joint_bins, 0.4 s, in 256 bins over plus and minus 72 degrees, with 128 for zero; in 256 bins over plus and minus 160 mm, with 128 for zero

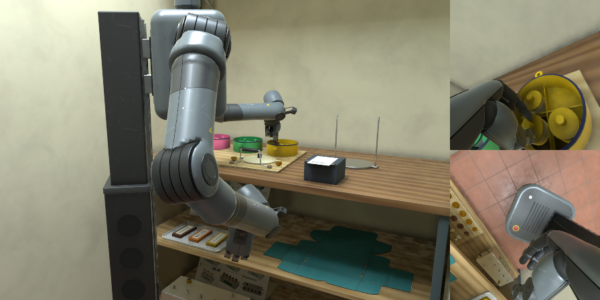R joints -15 45 -51 106 -128 43 -45, 190 -6 751, 14 92 -36, -29 -31 -91, 35, tips 17 21 124, 26 72 125, 6 73 124, -15 73 121. L joints -1 46 5 86 10 -79 76, 459 639 905, -1 -1 -100, -19 -98 1, 6, tips 16 -30 123, 25 -61 125, 6 -44 67, -13 -41 60. Torso joints 746. Base. Camera -8 -1023 1244, 14 97 -21, 99 -15 -1

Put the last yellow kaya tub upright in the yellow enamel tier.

128 128 128 128 128 128 128 92 128 128 128 128 128 128 128 128 128 128 128 128 128 128 128 129 128 127 128 25 129 128 128 128 128 128 128 128 133 128 129 132 128 128 128 128
